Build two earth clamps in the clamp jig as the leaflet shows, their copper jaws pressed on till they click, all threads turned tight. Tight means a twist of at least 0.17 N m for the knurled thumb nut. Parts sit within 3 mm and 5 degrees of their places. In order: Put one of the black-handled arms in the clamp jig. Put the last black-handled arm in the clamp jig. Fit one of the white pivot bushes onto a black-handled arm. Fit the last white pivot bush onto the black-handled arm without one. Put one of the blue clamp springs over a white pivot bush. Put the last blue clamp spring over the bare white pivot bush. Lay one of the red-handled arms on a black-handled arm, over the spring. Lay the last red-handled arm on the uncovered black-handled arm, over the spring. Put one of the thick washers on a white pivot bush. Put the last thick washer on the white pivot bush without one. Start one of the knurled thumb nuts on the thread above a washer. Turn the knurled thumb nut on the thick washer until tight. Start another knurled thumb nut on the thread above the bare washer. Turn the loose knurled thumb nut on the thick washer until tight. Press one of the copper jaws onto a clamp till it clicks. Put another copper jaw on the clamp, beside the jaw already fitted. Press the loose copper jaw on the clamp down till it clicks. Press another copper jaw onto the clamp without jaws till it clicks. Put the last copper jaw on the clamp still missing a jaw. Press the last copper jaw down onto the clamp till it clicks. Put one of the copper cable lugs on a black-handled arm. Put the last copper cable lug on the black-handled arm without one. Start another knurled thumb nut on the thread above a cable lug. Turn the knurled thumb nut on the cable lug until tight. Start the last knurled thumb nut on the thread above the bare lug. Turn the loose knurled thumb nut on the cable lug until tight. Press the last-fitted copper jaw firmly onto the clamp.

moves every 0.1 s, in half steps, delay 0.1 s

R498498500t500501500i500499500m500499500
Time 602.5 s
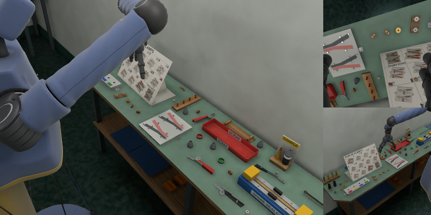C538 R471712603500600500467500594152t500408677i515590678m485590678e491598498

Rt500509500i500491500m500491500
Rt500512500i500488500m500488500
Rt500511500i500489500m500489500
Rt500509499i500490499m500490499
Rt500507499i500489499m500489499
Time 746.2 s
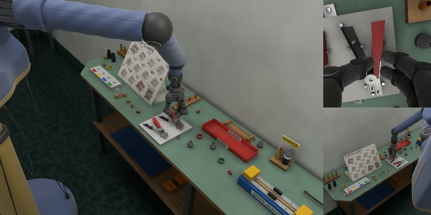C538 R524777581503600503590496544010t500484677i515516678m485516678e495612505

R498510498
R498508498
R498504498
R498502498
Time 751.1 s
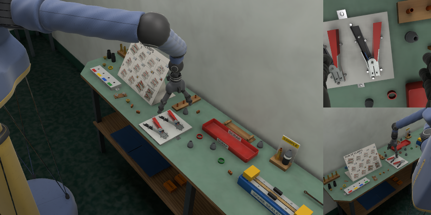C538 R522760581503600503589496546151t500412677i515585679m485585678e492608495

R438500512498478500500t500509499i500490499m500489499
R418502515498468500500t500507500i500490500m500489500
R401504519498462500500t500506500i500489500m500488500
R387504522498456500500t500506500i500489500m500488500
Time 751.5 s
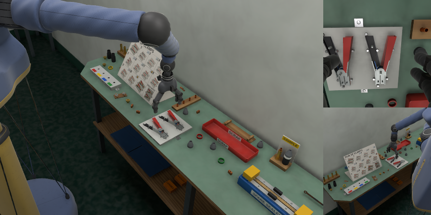C538 R510760583503600502580497560127t500424677i515573678m485572678e493608496

R379504524498452500500t500507500i500489500m500488500
R379504526498452502500t500508500i500489500m500488500
R379506530498452502500t500508500i500489500m500488500
R383506542498452502500t500509500i500489500m500488499
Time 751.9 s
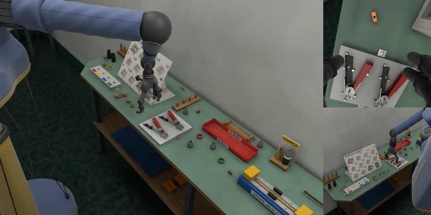C538 R481762590502600501550498587102t500433677i515559678m485556678e495611505

R390506554498452502500t500509499i500489498m500488493
R398506569498452500500t500509500i500488493m500488488e515540592
R409508583498452500500t500509500i500488488m500487484e512540608
R421508595498452502500t500509500i500487484m500489488e508534616
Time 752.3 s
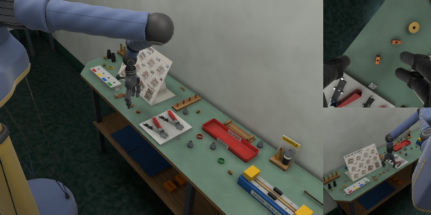C538 R458764603502600501515499599076t500443677i515543674m485539669e498620525

R433506600498452502500t500511493i500489488m500490493
R441504600500456500500t500512489i500490493m500490498
R447506590500460500500t500512485i500491498m500488500
R456502575500466502500t500513487i500488499m500495500
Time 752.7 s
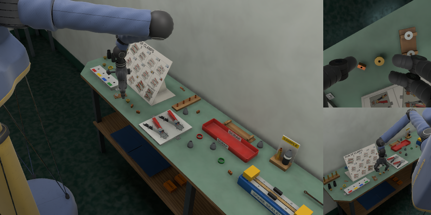C538 R445766623501600500483500599051t500456671i515531660m485528660e497625545

R466500557500474502500t500510492i500495500m500495500
R477500539500482500500t500507497i500495500m500497500
R485498523500490500500t500505500i500497501
R490498508t500505500i500497500
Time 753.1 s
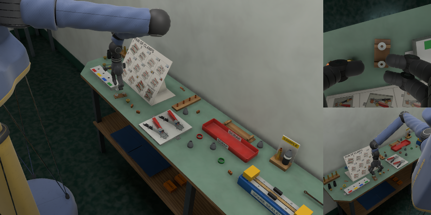C538 R437767637500600500462500592029t500470658i515522660m485520660e494630562

Rt500508500
Rt500506500
R498496500t500505500
R498496500t500500499i500498499m500499499
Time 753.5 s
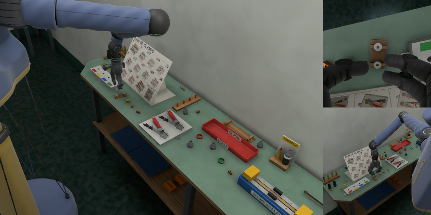C538 R437767638500600500461500592020t500477659i515519660m485519660e494630562

Rt500501499i500497499m500497499
R498500498i500499500m500499500
R494508496t500503500i500499500m500498500
R490522494t500501501i500502501m500502501
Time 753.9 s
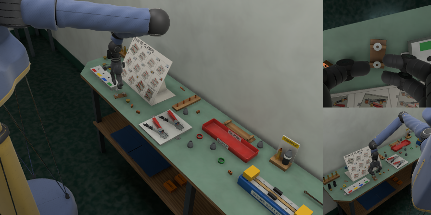C538 R437768638500600500461500592017t500478658i515517659m485518659e494630562

R486536494502498498500
R486546494e493518518
R486548492
R490540494
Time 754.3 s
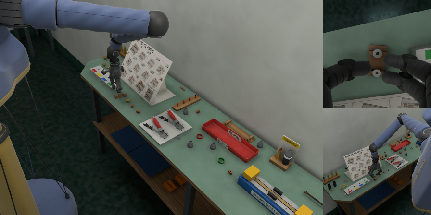C538 R434776637500600500461500592017t500479659i515519660m485519660e493634565

R494532496
R498520496500500500500
R498512498
R498508498
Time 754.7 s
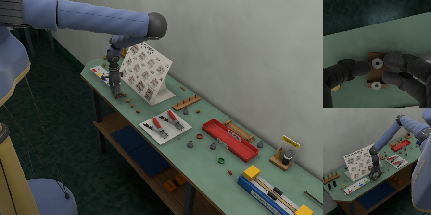C538 R433784637500600500461500592017t500479659i515519660m485519660e492637568

R498504498
R498500498
hold
hold
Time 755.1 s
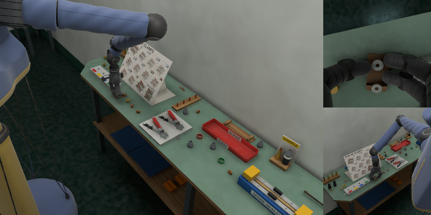C538 R433785636500600500461500592017t500479659i515519660m485519660e492638568

Rt500505500i500496500m500496500
Ri500495500m500495500
Rt500505500i500495500m500495500
Rt500504500i500495500m500495500
Rt500503500i500495500m500495500
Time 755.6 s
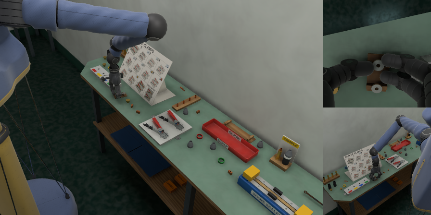C538 R433785636500600500461500592008t500484659i515515660m485515660e492638568

Rt500498500i500495500m500495500
Ri500494499m500494499
Rt500501499i500499499m500498499
Rt500505498i500499498m500499498
